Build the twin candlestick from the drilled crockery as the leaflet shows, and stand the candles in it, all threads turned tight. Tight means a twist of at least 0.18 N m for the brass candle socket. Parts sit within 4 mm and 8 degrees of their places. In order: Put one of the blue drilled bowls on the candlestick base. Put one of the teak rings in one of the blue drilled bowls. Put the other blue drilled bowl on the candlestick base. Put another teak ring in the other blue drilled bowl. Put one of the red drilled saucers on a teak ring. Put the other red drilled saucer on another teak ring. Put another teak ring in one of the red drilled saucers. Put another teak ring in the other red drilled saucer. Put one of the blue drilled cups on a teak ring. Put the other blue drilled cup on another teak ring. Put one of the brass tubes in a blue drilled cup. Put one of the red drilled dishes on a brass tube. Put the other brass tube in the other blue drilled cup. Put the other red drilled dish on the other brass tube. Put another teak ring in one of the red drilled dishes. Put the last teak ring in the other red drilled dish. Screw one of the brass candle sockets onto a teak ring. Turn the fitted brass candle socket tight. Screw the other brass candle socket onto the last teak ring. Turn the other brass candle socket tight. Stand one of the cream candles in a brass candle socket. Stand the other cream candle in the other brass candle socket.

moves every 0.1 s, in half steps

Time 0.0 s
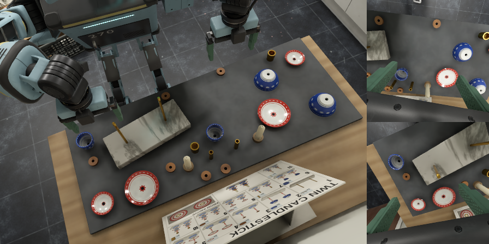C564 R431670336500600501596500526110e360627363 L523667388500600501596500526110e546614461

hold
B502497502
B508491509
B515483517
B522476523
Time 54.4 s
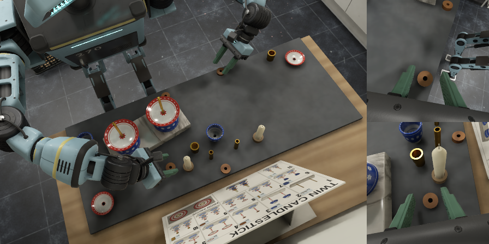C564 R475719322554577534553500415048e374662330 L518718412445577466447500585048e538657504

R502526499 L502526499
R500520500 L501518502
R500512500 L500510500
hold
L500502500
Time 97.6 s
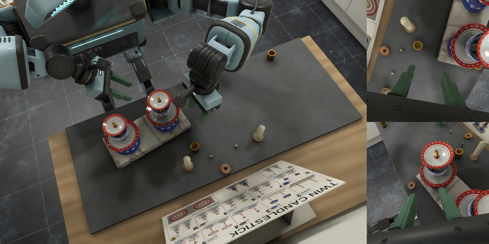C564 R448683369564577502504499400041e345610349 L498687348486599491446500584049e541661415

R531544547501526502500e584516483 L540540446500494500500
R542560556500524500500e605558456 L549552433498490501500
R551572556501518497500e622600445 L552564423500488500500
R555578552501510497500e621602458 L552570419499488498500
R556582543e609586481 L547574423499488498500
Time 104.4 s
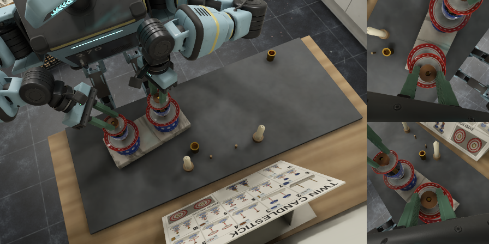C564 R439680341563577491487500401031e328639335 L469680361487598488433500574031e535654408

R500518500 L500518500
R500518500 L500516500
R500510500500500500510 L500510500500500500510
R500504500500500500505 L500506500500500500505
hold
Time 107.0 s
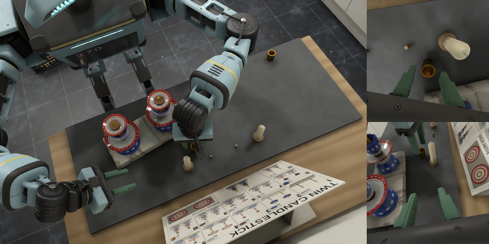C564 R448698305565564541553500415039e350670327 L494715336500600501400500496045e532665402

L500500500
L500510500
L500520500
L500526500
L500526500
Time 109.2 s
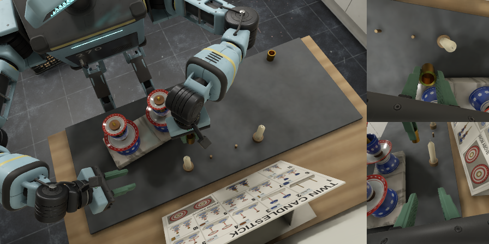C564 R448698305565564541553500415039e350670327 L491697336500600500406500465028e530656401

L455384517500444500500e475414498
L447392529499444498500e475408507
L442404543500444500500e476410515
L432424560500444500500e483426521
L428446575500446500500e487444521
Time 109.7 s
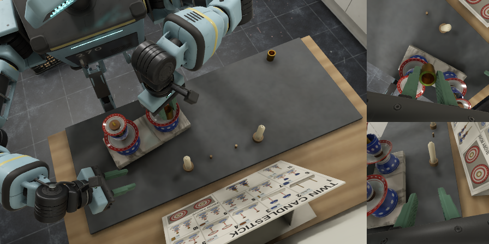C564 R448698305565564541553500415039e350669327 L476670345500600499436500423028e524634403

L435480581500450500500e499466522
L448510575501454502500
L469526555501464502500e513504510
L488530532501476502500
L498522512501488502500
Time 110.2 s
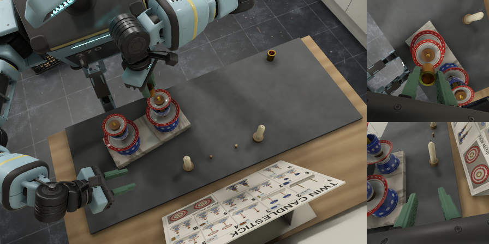C564 R448698305565564541553500415039e350669327 L464672362500600499468499405028e525630407

hold
hold
hold
L512500497
L522502495
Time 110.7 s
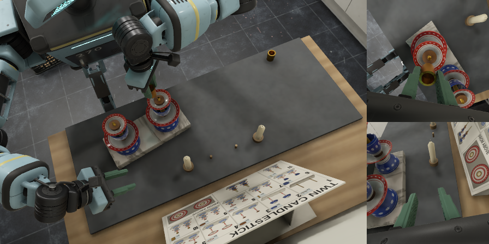C564 R448698305565564541553500415039e350670327 L466673362500600500470500405028e526631407

L525502493
L519500494
L511504495
L504512498
L500522500
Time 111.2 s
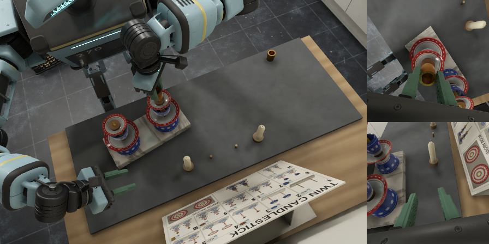C564 R448698305565564541553500415039e350670327 L469674361500600500470500405028e528633409

L500526500
L500518500
hold
hold
L498504501500548500500
L498506501502594499500
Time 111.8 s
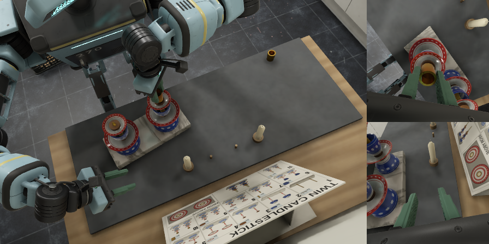C564 R448698305565564541553500415039e350670327 L469677361500600500458500409028e529635408

L498506501502614499500
L498506501500614500500e502524490
L498506501500616500500
L498506501502616499500
L498506501502618499500
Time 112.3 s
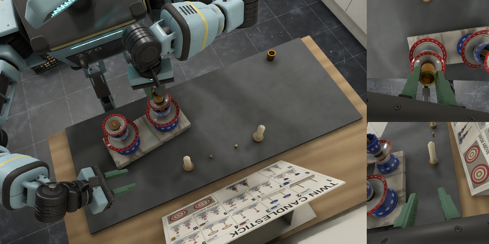C564 R448698305565564541553500415039e350670327 L469677361500600499400500492028e530642405

L498506501502616499500e500520491
L498506501502616499500
L498506501502616499500
L500506500502616499500
L500506500500616500500
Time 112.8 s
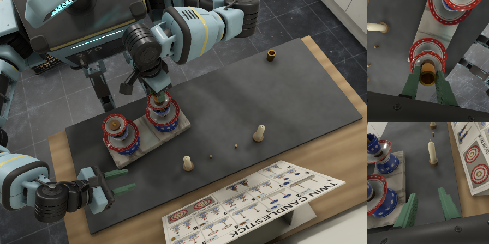C564 R448698305565564541553500415039e350670327 L469677361500600500445500583028e529647402

L500506500500614500500
L500506500502616499500e499518494
L500506500502618499500
L500506500502616499500
L500506500502612499500e500500500
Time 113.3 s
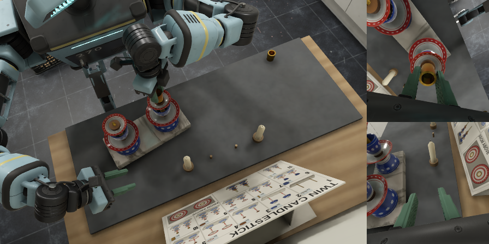C564 R448698305565564541553500415039e350670327 L469678361500600500545500589028e528653400

L500506500500608500500
L500506500500606500500
L500506500502606499500e501498502
L500506500502608499500e502488506
L500506500499612498500
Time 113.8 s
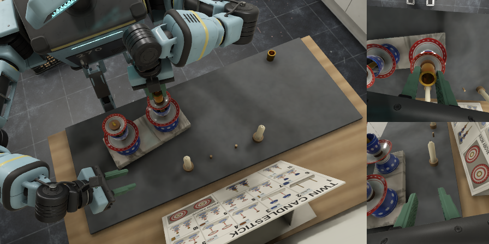C564 R448698305565564541553500415039e350670327 L469678361499600500598500522028e529651401

L500506500501614497500
L499506498502616499513
L499506498502586499500
L500504500500542500500
hold
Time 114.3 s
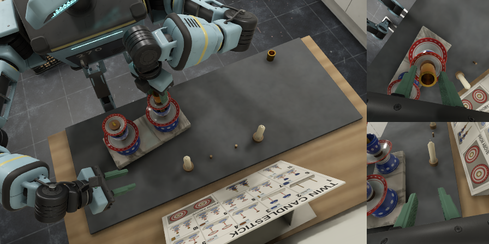C564 R448698305565564541553500415039e350670327 L469678361500600500577500436041e528656399

hold
hold
L500500500499492498500e502484504
L500500500500450500500e502470510
L500500500500404500500
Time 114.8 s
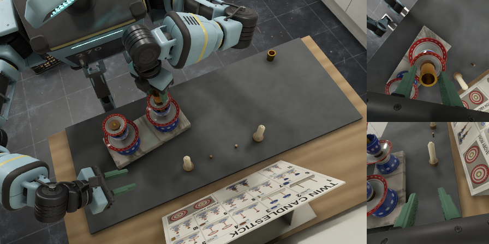C564 R448698305565564541553500415039e350669327 L469678361500600500586500448041e528653400

L500502500500384500500
L500500500500380500500e505478511
L500500500498380501500
L500498500498378501500
L500500500500380500500e503474512
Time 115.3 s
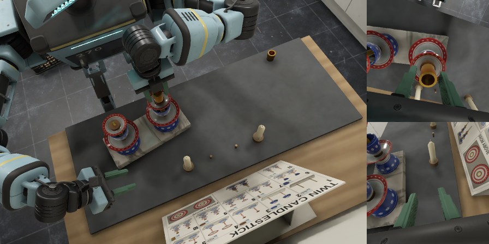C564 R448698305565564541553500415039e350670327 L469678361500600500585500553041e529648402

L500500500500378500500
L500500500498380501500
L500500500498378501500
L500500500498380501500e501476513
L500500500498380501500
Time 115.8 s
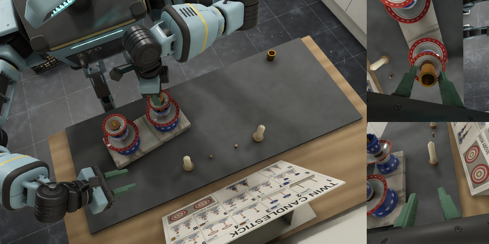C564 R448698305565564541553500415039e350670327 L469678361500600500489500599041e530641405

L500500500498378501500
L500500500500380500500e496472511
L500498500500380500500
L500498500498378501500
L500500500498380501500e498472516
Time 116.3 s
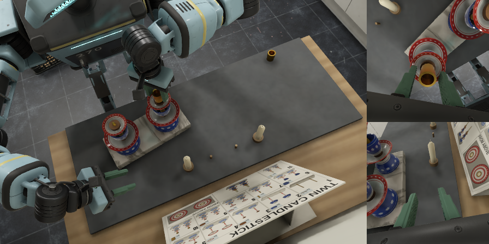C564 R448698305565564541553500415039e350670327 L469678361500600500405500533041e529634408

L500500500498380501500
L500500500500380500500
L500500500500378500500e490468513
L500500500498380501500
L500498500498388501460
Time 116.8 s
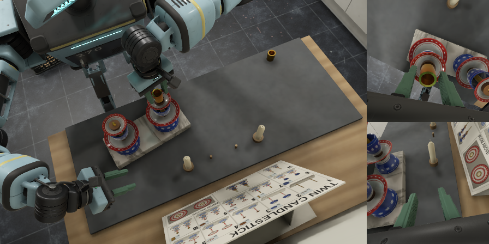C564 R448698305565564541553500415039e350670327 L469678361500600500422500437041e527626412

L500500500500430500500
L500500500500472500500
hold
L500500500500508500500
L500500500500552500500e509530485
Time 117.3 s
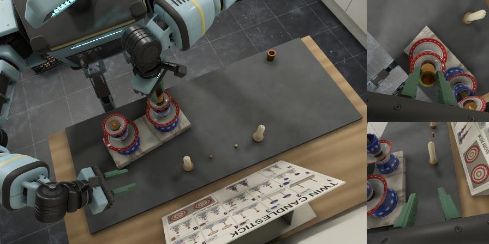C564 R448698305565564541553500415039e350670327 L469678361500600500455500411028e526625413

L500500500502596499500
L500500500502616499500
L500500500502618499500
L500500500502614499500e502518490
L500502500502610499500
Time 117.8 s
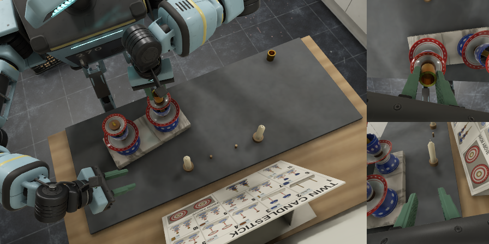C564 R448698305565564541553500415039e350670327 L469678361500600500401500490028e529633409

L500502500502612499500e503518492
L500502500502616499500
L500502500502620499500
L498502501500620500500e500520489
L498502501500620500500
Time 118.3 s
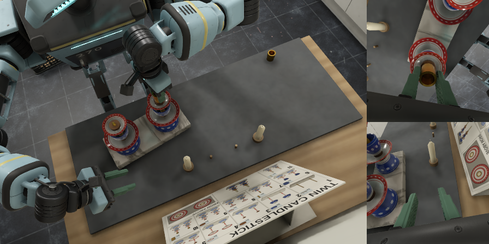C564 R448698305565564541553500415039e350670327 L469678361500600500444500583028e530639406

L498502501500622500500
L498502501502622499500
L498502501502622499500e497520488
L498502501500620500500
L498502501500622500500
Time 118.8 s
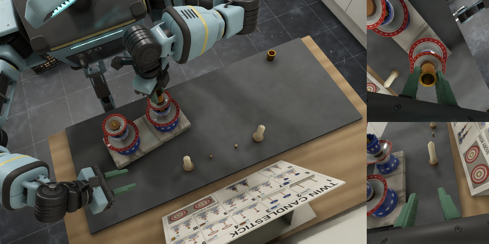C564 R448698305565564541553500415039e350670327 L469678361500600500551500586028e530646403

L498502501502622499500
L498502501502622499500e494522487
L498502501502620499500
L498502501502620499500
L498502501502622499500e496520491
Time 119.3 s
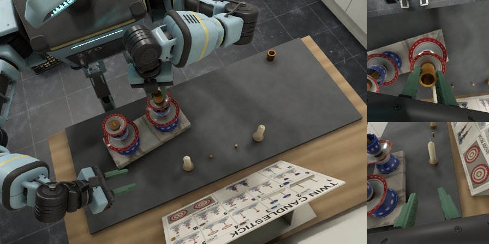C564 R448698305565564541553500415039e350670327 L469678361500600500600500492028e529652400

L498502501502620499513
L498502501502586499500
L500500500500538500500
hold
hold
